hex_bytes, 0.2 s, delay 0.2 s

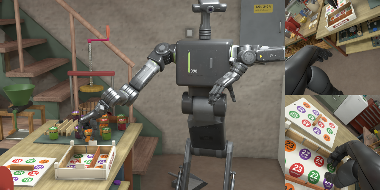R -263 602 1721, -6 100 4, -98 -6 18, 19, tips 15 30 125, 24 64 125, 6 63 125, -10 40 66, -21 39 59. L 356 447 1740, 0 100 0, 96 0 27, 96, tips 15 12 123, 21 -106 124, 4 -106 125, -13 -107 122, -28 -104 102. Base. Camera 740, 0 23 97, 100 2 0

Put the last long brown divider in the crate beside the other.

7FA7FD7FD800800800CDD8008008008008008008008008008008008008008008008008008008008008000008008008008008008008008008008008008008008008009D88916B2
